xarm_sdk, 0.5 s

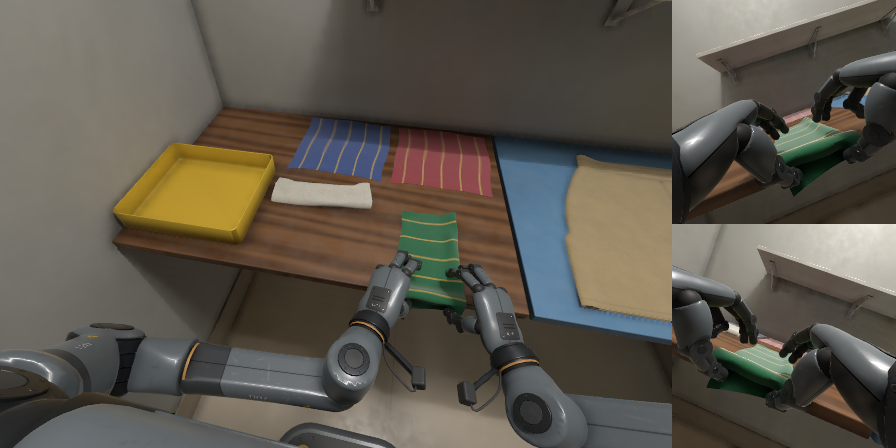R 427 -151 20, 60 38 -71, 76 0 65, 58, tips 17 9 124, 27 83 125, 6 85 124, -13 40 66. L 430 -68 21, 58 -38 -72, -78 -2 -62, 58, tips 17 -9 124, 27 -83 125, 6 -84 125, -13 -41 67. Base. Head 11 50. Camera 125 15 547, 62 13 -77, 20 -98 0
right.set_servo_cartesian([426.5, -151.2, 19.8, 137.5, -16.7, 104.6])
right.set_gripper_position(514)
right.move_thumb(17.0, 9.4, 123.8)
right.move_index(26.9, 83.1, 124.5)
right.move_middle(5.6, 84.7, 124.5)
right.move_ring(-13.1, 39.9, 66.5)
left.set_servo_cartesian([429.6, -68.2, 21.2, -138.9, -18.2, -103.6])
left.set_gripper_position(516)
left.move_thumb(16.8, -8.8, 123.6)
left.move_index(26.9, -83.2, 124.6)
left.move_middle(5.6, -84.1, 124.8)
left.move_ring(-13.1, -40.6, 67.0)
base.move(0.0, 0.0, 0.0)
head.move(11.4, 50.4)

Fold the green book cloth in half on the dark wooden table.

right.set_servo_cartesian([422.1, -151.3, 28.1, 137.5, -16.7, 104.6])
right.set_gripper_position(369)
right.move_thumb(17.0, 16.2, 123.8)
right.move_index(26.4, 73.4, 124.5)
right.move_middle(5.6, 74.9, 124.5)
right.move_ring(-13.2, 39.9, 66.5)
left.set_servo_cartesian([425.0, -68.4, 29.1, -138.9, -18.2, -103.6])
left.set_gripper_position(377)
left.move_thumb(16.9, -16.3, 123.6)
left.move_index(26.4, -73.7, 124.6)
left.move_middle(5.6, -74.6, 124.9)
left.move_ring(-13.1, -40.6, 67.3)
base.move(-0.1, 0.0, 0.0)
